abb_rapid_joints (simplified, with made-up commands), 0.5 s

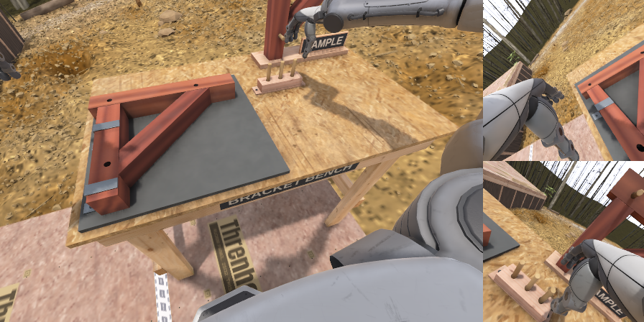R joints 86 86 -96 92 80 -29 32, 749 -507 149, 20 2 -98, 97 9 21, 74, tips 11 6 134, 25 96 136, 6 96 135, -11 97 131. L joints 71 67 -40 126 70 -97 68, 611 234 257, 0 0 -100, -100 0 0, 104, tips 9 10 133, 25 -112 135, 7 -113 135, -11 -113 131. Torso joints 677. Base. Head -23 52. Camera 125 -31 481, 57 -25 -79, -40 -92 0
T_ROB_R: MoveAbsJ [86.2,85.8,-95.6,92.5,79.8,-28.6,32.4], v10, fine, tool0;
T_ROB_R: g_MoveTo 74.0;
T_ROB_R: Set_thumb [11.3,6.1,133.8];
T_ROB_R: Set_index [24.7,96.2,135.5];
T_ROB_R: Set_middle [6.5,96.2,135.4];
T_ROB_R: Set_ring [-11.3,96.7,131.1];
T_ROB_L: MoveAbsJ [70.6,66.8,-39.9,125.7,69.6,-97.1,67.8], v10, fine, tool0;
T_ROB_L: g_MoveTo 103.7;
T_ROB_L: Set_thumb [8.8,9.9,133.1];
T_ROB_L: Set_index [24.9,-112.5,134.8];
T_ROB_L: Set_middle [6.5,-112.6,135.3];
T_ROB_L: Set_ring [-11.3,-113.2,131.3];
Set_torso [676.8];
Set_base [0.0,0.0,0.0];
Set_head [-23.4,51.6];

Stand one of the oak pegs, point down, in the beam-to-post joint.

T_ROB_R: MoveAbsJ [85.9,86.0,-95.4,91.8,80.7,-28.1,30.9], v20, fine, tool0;
T_ROB_R: g_MoveTo 73.7;
T_ROB_R: Set_thumb [11.2,6.2,133.8];
T_ROB_R: Set_index [24.8,96.3,135.6];
T_ROB_R: Set_middle [6.5,96.5,135.4];
T_ROB_R: Set_ring [-11.3,97.1,131.1];
Set_base [-0.2,0.0,0.0];
Set_head [-23.3,51.5];
